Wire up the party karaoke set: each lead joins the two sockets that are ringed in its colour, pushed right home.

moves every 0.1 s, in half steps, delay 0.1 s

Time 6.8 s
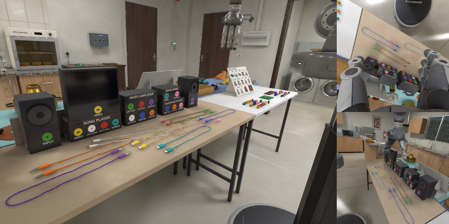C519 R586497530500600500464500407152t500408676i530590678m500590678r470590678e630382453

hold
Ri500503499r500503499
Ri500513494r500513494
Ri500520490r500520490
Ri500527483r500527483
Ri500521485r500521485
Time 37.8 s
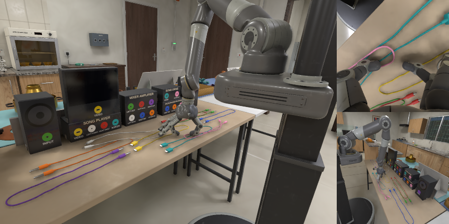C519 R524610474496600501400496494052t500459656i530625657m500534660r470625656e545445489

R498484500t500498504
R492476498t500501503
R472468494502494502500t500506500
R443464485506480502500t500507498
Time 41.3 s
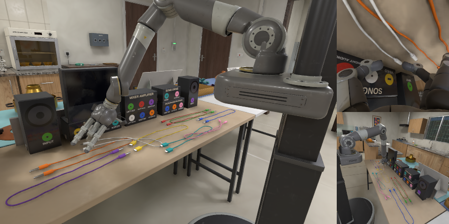C519 R416605447453588497491492401046t500464658i530625657m500533660r470625656e498459457

R477502487500496504500
R473514486500494506500m500496500
R475524487500494506500t500502500m500499500
R486526493t500504500i500498502m500497499r500498502
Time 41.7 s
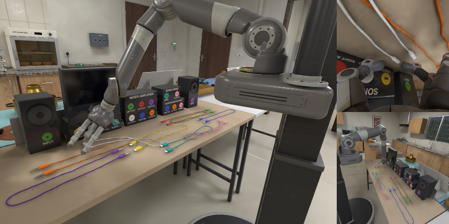C519 R412605445451587496494492401040t500466658i530625657m500530660r470625656e497462458

R494524496t500501500i500499500m500499500r500500501
R500520498t500502500i500499501m500496499r500498502
R502516498t500502501i500501499m500496500r500500499
R502516498t500503502m500495501
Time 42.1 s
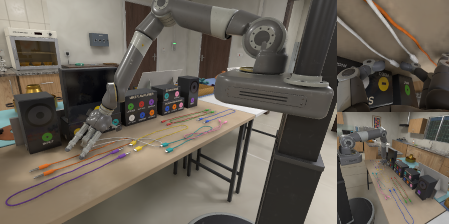C519 R409610444450586496496492400034t500470656i530623658m500527660r470625657e496467459

Rm500496501r500502498
R504516496t500502502m500495500
Rt500502502m500495500
Rt500503502m500495500
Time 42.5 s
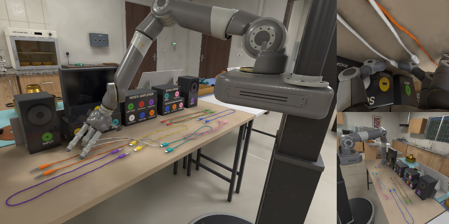C519 R409610445449586496495493400026t500472656i530625657m500522660r470620661e496467459

Rt500503502m500495500
Rt500503502m500495500
Rt500503502m500495500
Rt500503502m500495500
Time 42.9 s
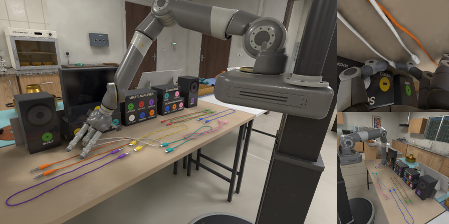C519 R409610445450586496495493400019t500474656i530625657m500517660r470621660e496467459

Rt500503502m500495500
Rt500504502m500495500
Rm500495500
Rt500504502
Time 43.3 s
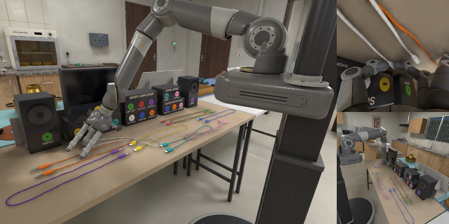C519 R409610445450586496495493400010t500478656i530625657m500511660r470621660e496467459

Rt500502500i500499501m500494496
Rt500510495i500496503m500482487r500500499
Rt500517490i500493506m500472477r500496503
Rt500519489i500492507m500469474r500494505
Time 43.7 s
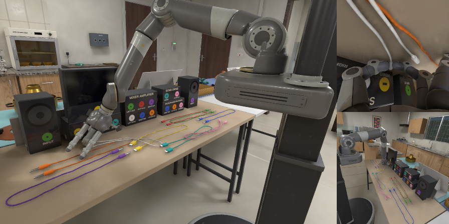C519 R409610445450586496496492400005t500480656i530625657m500508660r470620661e496467459

Rt500521489m500467473r500494504
Rr500496503
Ri500490508r500496502
Ri500490508r500495503
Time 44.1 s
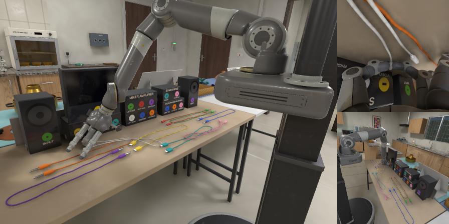C519 R409610445450586495496491400004t500481656i530623659m500508661r470611668e496467459

hold
R502514498t500521488m500467472r500494504
R502504498
R502490498
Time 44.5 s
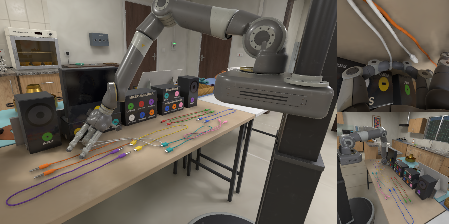C519 R410610444450586494496491401004t500481656i530621660m500508661r470605672e496467460

R500476500
R500464502i500492506m500466470r500501499
R502456502t500517489i500492505m500469474r500500499
R500452502t500514491i500492505m500473479r500497502
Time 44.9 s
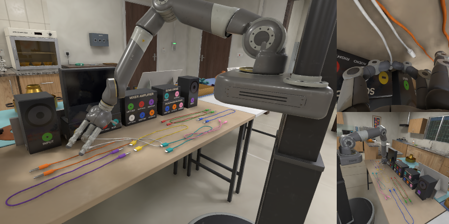C519 R410604444450586495496491400004t500481657i530612668m500508662r470602673e497462458

R500462500t500511494i500492505m500478484r500493504
R500476500t500509495i500492505m500482487r500494503
R500490500i500494503r500501499
Ri500498501r500502498
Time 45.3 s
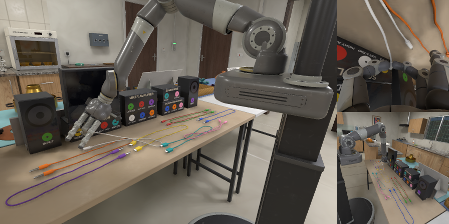C519 R410597444450586495496492400004t500481658i530601674m500508662r470596677e499455455

Rr500501499
Ri500499500r500498500
R500498500i500499500r500497501
R502486500
R508472502500502500500i500498501r500498501
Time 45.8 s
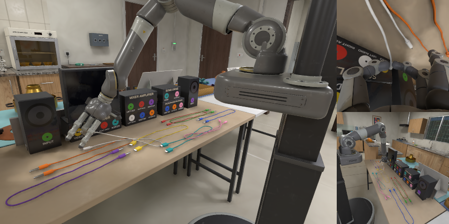C519 R410597444450586495496492400004t500481658i530599675m500508662r470597675e499454454

R529456510500508500500
R549446521500516500500
R570454530500522500500
R582468533502524500500t500512493i500499500m500479484
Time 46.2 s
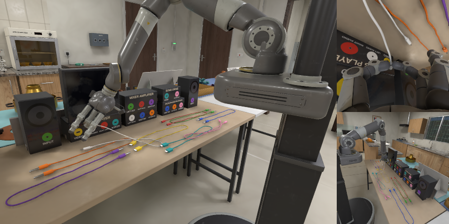C519 R416587447449586498489492401004t500481658i530597676m500508662r470595676e504445454

R586486537502524500500t500514492m500476482e552470537
R586498539500526500500t500516490i500499500m500473478e549484545
R585506541500526500500t500518489i500498500m500470476e543492544
R585514541502524498500t500520487m500468472e538500542
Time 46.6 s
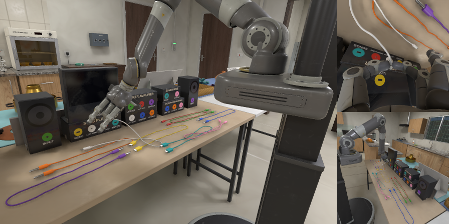C519 R435583455450586509470492405004t500481658i530596676m500508661r470595676e516437462

R583522543502524498500i500499501r500499500e534510542
R579528546502526500500t500517490i500496502m500472478r500496502
R575534550502526500500t500514492i500492503m500477482r500493503
R569538552502526500500t500510494i500495502m500481487r500495502
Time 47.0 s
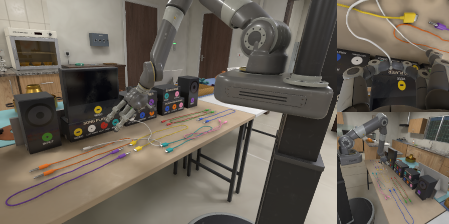C519 R453587465453586519452493412004t500481658i530594677m500508661r470593677e524439472

R559546557502526500500i500500501m500482487r500499500e519540545
R547548559500524498500i500504499r500503499e517546543
R523542555500518498500i500504498r500504498
R503530544502510500500r500504498
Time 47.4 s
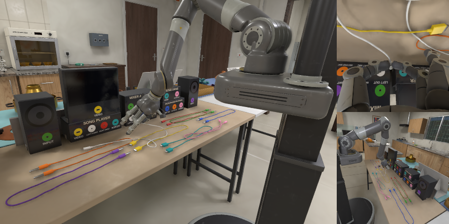C519 R466597478458586529436494423004t500481658i530591678m500508661r470590678e528447482

R490516531502504500500t500511493i500502499m500481486
R487506521t500511494m500481487
R487500515t500510494m500483488
R487500513
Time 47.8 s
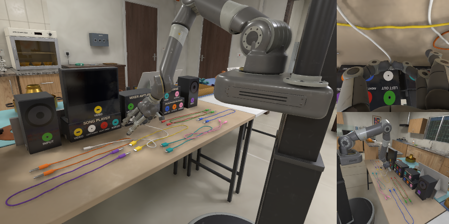C519 R465601485459586531433494426004t500481658i530594677m500508662r470594676e528451484

R490500509
hold
hold
hold
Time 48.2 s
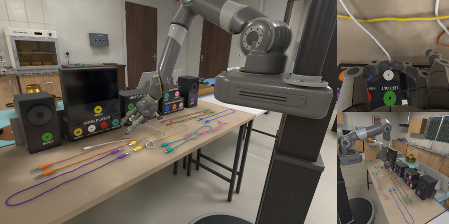C519 R464602487459586531433495426004t500481658i530594677m500508661r470594676e527451483

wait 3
R496498506
R493496510
R489496515500502500500e502500502
R485494519
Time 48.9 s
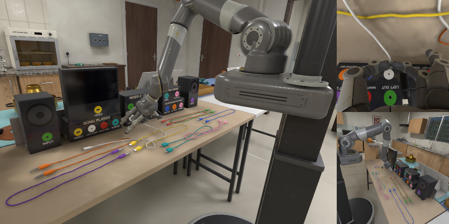C519 R463601489459586531433495426004t500481658i530594677m500508661r470594676e527451483

R485494523
R485494521
R489496515500500502500
R491498511
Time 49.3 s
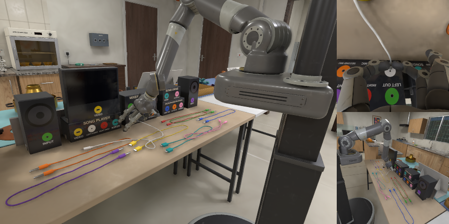C519 R460600493460586531432495427004t500481658i530594677m500508661r470594676e526450482

R494502506
R496502504
R496500504
R496498504
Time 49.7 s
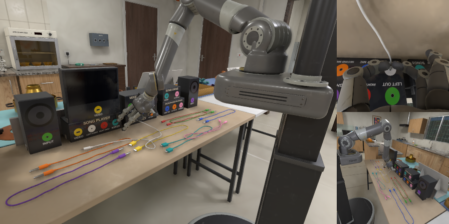C519 R458600495459586531432494427004t500481658i530594677m500508661r470594676e526451483

R496498504
R496500504
R494500506
R494498508
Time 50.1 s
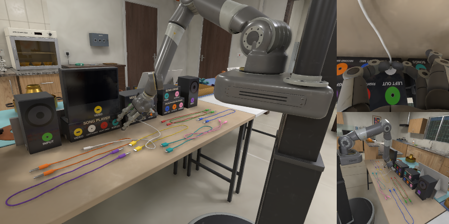C519 R457600496459586531432494427004t500481658i530594677m500508661r470594676e526451482

R494498508t500512493i500501499m500480486r500501500
R492500506t500514491m500476483
Rt500517490m500474480
R492500506t500519488m500471477
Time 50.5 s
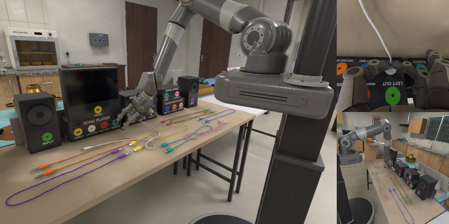C519 R456600496459586531432494427004t500481658i530594676m500508661r470595676e525451482

R494500506t500520486m500468473
Rt500521485m500467472
R498498504
hold
